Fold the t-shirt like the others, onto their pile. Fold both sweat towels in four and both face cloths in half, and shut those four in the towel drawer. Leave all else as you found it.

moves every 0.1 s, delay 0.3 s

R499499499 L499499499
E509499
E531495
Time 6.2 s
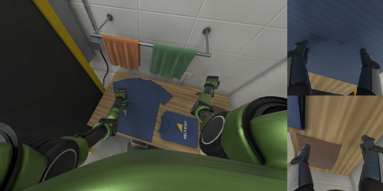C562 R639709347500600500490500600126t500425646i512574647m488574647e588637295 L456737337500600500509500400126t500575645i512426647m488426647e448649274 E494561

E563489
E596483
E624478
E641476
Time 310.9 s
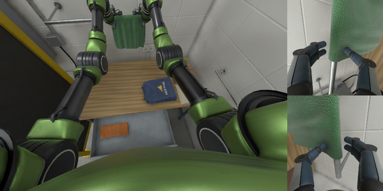C562 R498588455475548584494413548045t500469646i512531647m488531647e531580339 L449587448502548588507587452045t500531645i512470647m488470646e446579327 E492562

hold
hold
hold
hold
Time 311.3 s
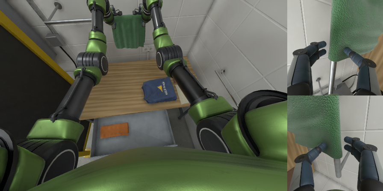C562 R498588455475548584494413548045t500469646i512531647m488531647e531581339 L449587448502548588507587452045t500531645i512470647m488470646e446579327 E492562

hold
hold
hold
hold
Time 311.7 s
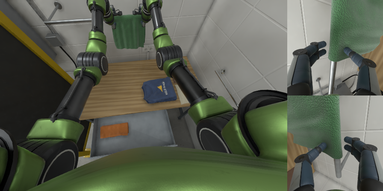C562 R498588455475548584494413548045t500469646i512531647m488531647e531581339 L449587448502548588507587452045t500531645i512470647m488470646e446579327 E492562

hold
Rt500506500i500494500m500495500 Lt500495500i500505500m500505500
hold
Rm500495500 Lt500495500i500505500
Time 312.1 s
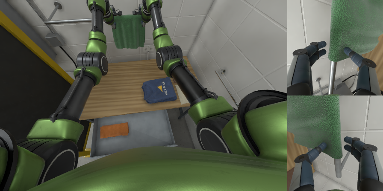C562 R498588455475548584494413548045t500469646i512531647m488531647e531581339 L449587448502548588507587452045t500531645i512470647m488470646e446579327 E492562

Rt500506500i500494500m500495500 Lt500495500i500505500m500505500
Rt500506500i500494500m500495500 Lt500495500i500505500m500505500
Rt500506500i500494500m500495500 Lt500495500i500505500
Rt500506500i500494500m500495500 Lt500495500i500505500m500505500
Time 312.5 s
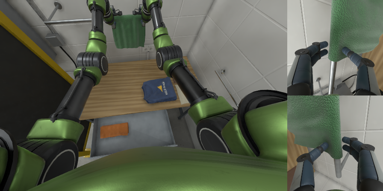C562 R498588455475548584494413548034t500474646i512525647m488526647e531581339 L449587448502548588507587452036t500527645i512474647m488474646e446579327 E492562

Rt500506500i500493500m500495500 Lt500495500i500505500m500505500
Rt500506499i500493499m500494499 Lt500495500i500505500m500505500
Rt500502499i500492499m500494499 Lt500494500i500506500m500506500
Ri500496498m500493499 Lt500499499i500507499m500506499
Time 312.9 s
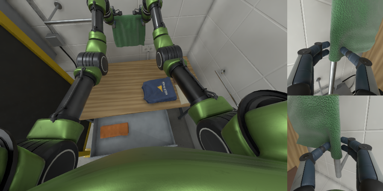C562 R498588455475548584494413548025t500480646i512521648m488522647e531581339 L449587448502548588507587452026t500522646i512479647m488478647e446579327 E492562

Lt500499499i500508499m500507499
Rm500496499 Lt500497499i500503499m500503499
Rt500506498i500493498m500495498 Lt500492498i500506498m500505498
Rt500510497i500490497m500492497 Lt500488497i500508497m500508497
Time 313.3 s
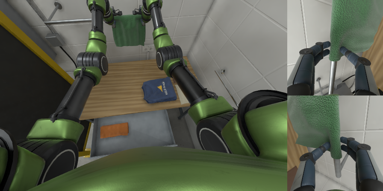C562 R498587455475548584494412548024t500480646i512520648m488521648e531581339 L449587448502548588507588452025t500522646i512480648m488479648e446579327 E492562

Rt500512495i500487496m500490496 Lt500486495i500511496m500510496
Rm500490497
Rt500511496
Lt500488496
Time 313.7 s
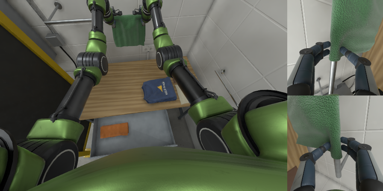C562 R498588455475548584494413548023t500481646i512520647m488521647e531581339 L449587448502548588507588452023t500521646i512481648m488480647e446579327 E492562

hold
hold
R501499496 L500498497
R501498496 L501498496
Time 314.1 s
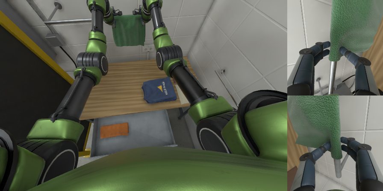C562 R498588455475548584494413548022t500481645i512520647m488521647e531581339 L449587448502548588507588452023t500520646i512480647m488479647e446579327 E492562

R501498495 L501497495
R501497494 L501497494
R501497493 L501497494
R501496492 L501497493
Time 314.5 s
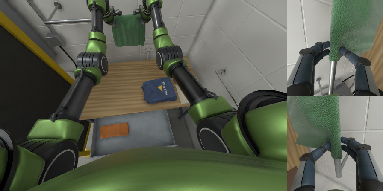C562 R498588454475548584494413548022t500481645i512520647m488521647e531581339 L449587448502548588507587452023t500520646i512480648m488479647e446579327 E492562

R501496492 L501496493
R501497493 L500497494
R501499495 L500499497
R500500499i500493498 L500500499m500505499
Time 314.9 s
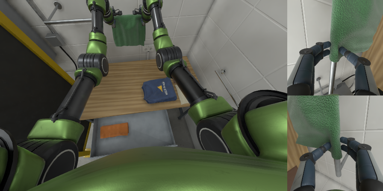C562 R498587453475548584494413548020t500483645i512519647m488520647e531582339 L450586446502548588507587452016t500516644i512484646m488483646e446581327 E492562

R500501500i500495499
R500501500m500495498 L500500499t500496499
R500501499 L500500498
Rm500495499
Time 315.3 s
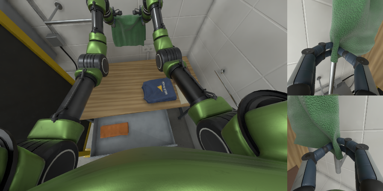C562 R498586453474548584494412548007t500489643i512512645m488516646e531583340 L449585446502548588507588452007t500512643i512488645m488487645e446581328 E492562

R500500498m500495499 L500499498i500504499m500504499
Rt500503500 L500499497t500496499
R500500498i500495499
R501500497 L500499497t500496499i500505499m500504499
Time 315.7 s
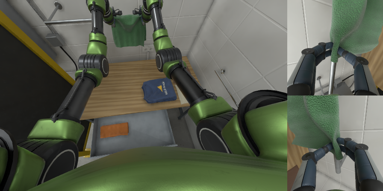C562 R498586452475548584494412548006t500490642i512511645m488515645e531583339 L450585446502548588507588452007t500511643i512488645m488487645e446582327 E492562

Rt500504499m500494498 L500499497m500505499
R501499497i500495498 L500499497t500496499
Ri500495498 L501499497i500505498
R500499497 L501498496i500505498m500505499
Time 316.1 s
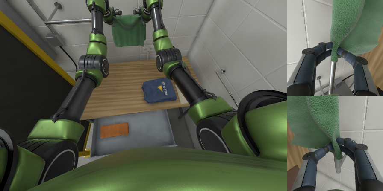C562 R499586451475548584494412548005t500490643i512511646m488514646e531584339 L450585445502548588507587452004t500510643i512489646m488488645e446582327 E492562

R500499496i500495498
L500498496
R501499496 L500498496t500496498i500506498
R501498496 L500498496m500505498
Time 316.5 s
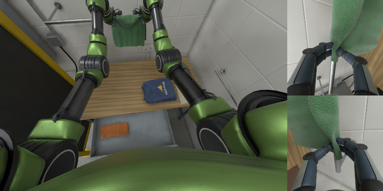C562 R499585451475548584494413548004t500491643i512510646m488514645e531585338 L450585444502548588507588452003t500509643i512489646m488489645e446583327 E492562

Rm500495499 L500498496
R501498496 L501498496
hold
R500498496t500504498i500495498 L501498496
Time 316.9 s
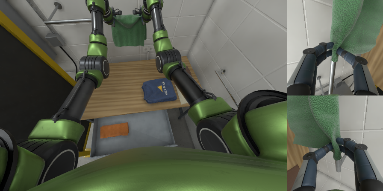C562 R499585450475548584494413548004t500491643i512510645m488513645e531585338 L450584443502548588507587452002t500509643i512490645m488490645e446584326 E492562

R500498496t500505498
R500498496 L500498496
R500498496 L500498496
L500498496
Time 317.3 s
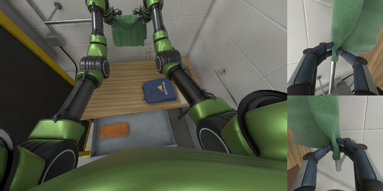C562 R499585449475548584494413548003t500491643i512510645m488512645e531586338 L450584443502548588507587452002t500509643i512490645m488490645e447584326 E492562

R501498497
R501498497
hold
hold
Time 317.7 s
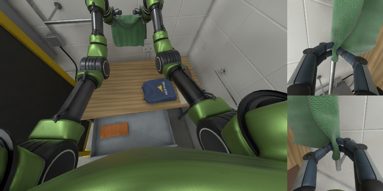C562 R499585449475548584494413548003t500491643i512510645m488512645e531586338 L450584442502548588507587452002t500509643i512490645m488490645e447584326 E492562

hold
R501494495505501500500t500506498i500493498m500494498 L500495495505500501500t500494498i500506498m500505498
R502490492509501500500t500510496i500490497m500491497 L499491491509499502500t500490496i500509496m500508497
R503486489513501501500i500490496 L499487489513499502500i500510496m500509497
R504484488515501501500t500511495i500489496m500491497 L498485487514499503500t500490496
R505484488515502501500 L499484487515499503500
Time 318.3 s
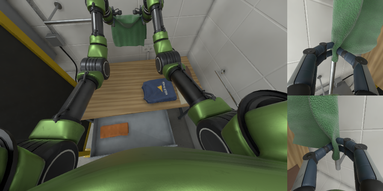C562 R499584448475545586494411545002t500491643i512510646m488511645e531589337 L450583442502545589506589455002t500509643i512490646m488490645e447587325 E492562

R505483489516502501500 L498485488515498503500t500490495m500509496
R504484489516502501500t500511495m500490496 L498485488516498503500i500510496
R504484490515501501500 L498486489515498502500
R503489492511501501500 L499490491511499502500t500490496
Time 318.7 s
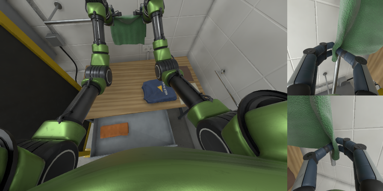C562 R500579446476533591496406532002t500491643i512509646m488511646e531596334 L449579439500533595504594467001t500508643i512490646m488490646e447595323 E492562

Ri500489495
R501496497
hold
hold
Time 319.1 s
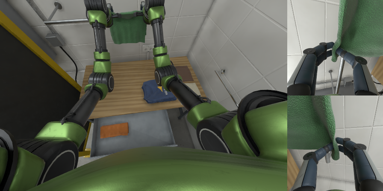C562 R502575443477518596497402518002t500492643i512509646m488511646e531604331 L449575436497518598502598482000t500508643i512490646m488490645e448604319 E492562

hold
B497500500
B488499500
B474498499
L501495493 B460498499
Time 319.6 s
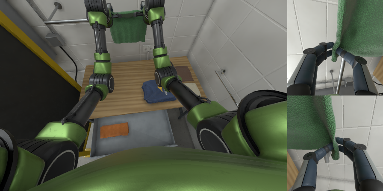C562 R502574443477517596497402517002t500492643i512509646m488511646e531605330 L449574436497517598502598483000t500508643i512490646m488490645e448604319 E492562

B449497499
B442497498
B439497498
B440497498
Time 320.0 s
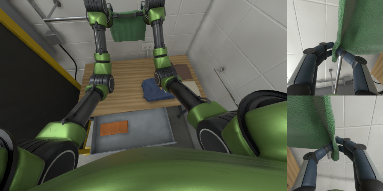C563 R502575442477518596497402518002t500492643i512509646m488511646e533605324 L449575434497518598502598482000t500508643i512490646m488490645e449605312 E492562

B445496498
B454497499
B466498499
B479499499
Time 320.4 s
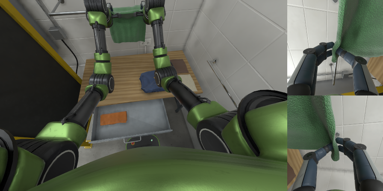C562 R501573444477517596497401517002t500492643i512509646m488511646e532605330 L449573437497517599502599483000t500508643i512490646m488490645e448604318 E492562

hold
hold
hold
hold
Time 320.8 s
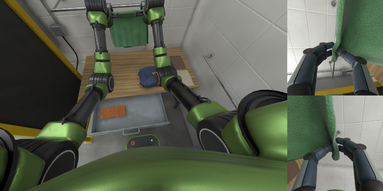C562 R501574445477517596497401517002t500492643i512509646m488511646e531604333 L449574437497517598502599483000t500508643i512490646m488490645e447604321 E492562

hold
hold
hold
hold
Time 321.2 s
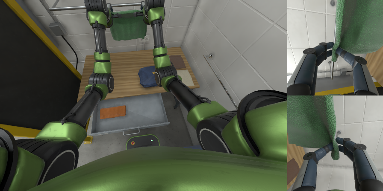C563 R502575444477518596497402518002t500492643i512509646m488511646e532604329 L449575436497518598502598482000t500508643i512490646m488490645e448604318 E492562

hold
hold
hold
hold
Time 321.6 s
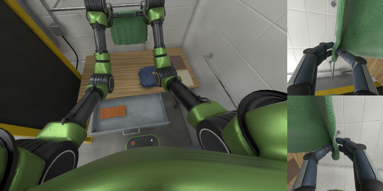C562 R502574443477517596497401517002t500492643i512509646m488511646e531605331 L449574436497517598502598483000t500508643i512490646m488490645e448604320 E492562

hold
hold
hold
hold
